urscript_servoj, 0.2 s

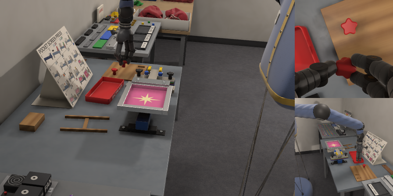R joints 102 59 -125 86 -65 7 -125, 777 -590 106, 2 1 -100, -46 -89 -1, 19, tips 0 -22 176, 15 20 178, -15 20 178. Torso joints 780. Base. Camera 487 1346 801, 7 -90 -42, -99 -10 5
servoj([1.7871, 1.0227, -2.1761, 1.5022, -1.1397, 0.1304, -2.1881])
rq_move(222)
set_thumb([0.000, -0.022, 0.176])
set_index([0.015, 0.020, 0.178])
set_middle([-0.015, 0.020, 0.178])
set_torso([0.780])
set_base([0.000, 0.000, 0.0000])

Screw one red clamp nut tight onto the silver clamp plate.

servoj([1.8397, 1.0241, -2.1672, 1.6188, -1.1899, 0.1174, -2.2714])
rq_move(247)
set_thumb([0.000, -0.005, 0.168])
set_index([0.015, 0.005, 0.172])
set_middle([-0.015, 0.005, 0.173])
set_torso([0.781])
set_base([0.000, 0.000, 0.0001])
